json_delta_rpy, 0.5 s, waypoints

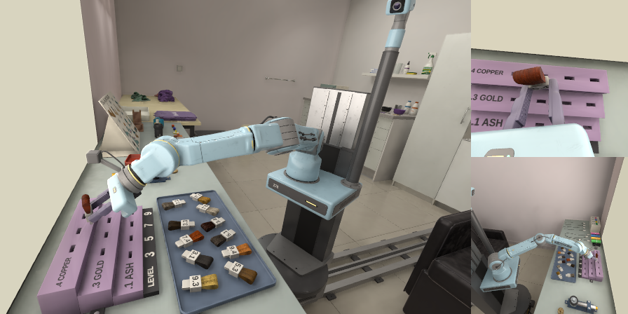R 895 -56 899, 76 -28 -59, -17 -96 23, 28. Base. Camera 983 475 1215, -66 -66 -35, -73 68 9

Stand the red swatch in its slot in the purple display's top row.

{"arm": {"position": {"x": 21.6, "y": -3.7, "z": -7.0}, "rotation": {"roll": 12.9, "pitch": -5.9, "yaw": -11.0}, "grip": 0.28}, "base": {"forward": -0.3, "left": 0.1, "turn_left": 0.0}}
